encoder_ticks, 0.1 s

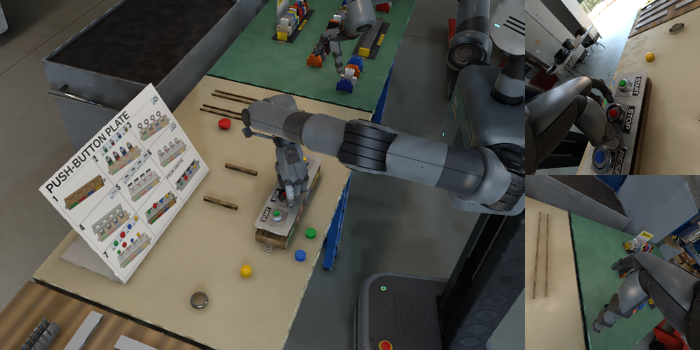R joints 75 120 -71 123 -105 77 -100, 441 -431 152, 0 0 -100, 58 -82 0, 96, tips 17 -13 122, 29 106 123, 6 107 125, -18 107 121. L joints 107 35 -112 73 -67 104 -13, 516 99 72, -1 2 -100, 48 -88 -3, 26, tips 17 -17 107, 27 -75 109, 6 -43 72, -13 -40 64. Torso joints 617. Base. Camera 455 949 991, 10 -70 -71, -99 -14 0
2899,3417,1239,3442,849,2925,911,96,17,-13,122,29,106,123,6,107,125,-18,107,121,3266,2443,779,2880,1285,3232,1895,26,17,-17,107,27,-75,109,6,-43,72,-13,-40,64,617,0,0,2048

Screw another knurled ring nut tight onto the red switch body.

2899,3417,1239,3442,849,2925,910,96,17,-13,122,29,106,124,6,107,125,-18,107,121,3211,2441,792,2782,1420,3264,2122,25,17,-17,107,27,-76,109,6,-44,74,-13,-41,67,617,0,0,2048
